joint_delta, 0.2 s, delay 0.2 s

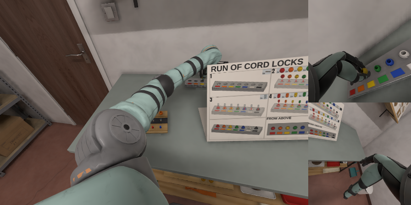R joints 107 83 -68 133 -128 100 -134, 428 -185 278, 0 0 -100, 100 0 0, 81, tips 13 -10 103, 18 89 104, 3 90 105. L joints 57 54 -23 49 53 -91 87, 624 566 52, 0 0 -100, -45 -89 0, 11, tips 13 -26 105, 20 -49 106, 6 -49 105. Torso joints 226. Base. Head 62 39. Camera 109 77 515, 26 68 -68, 88 -46 -13

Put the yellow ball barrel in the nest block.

Rt500500500i500500500 L539468458435447477509489t501497499i500503500 B500500500 E500500
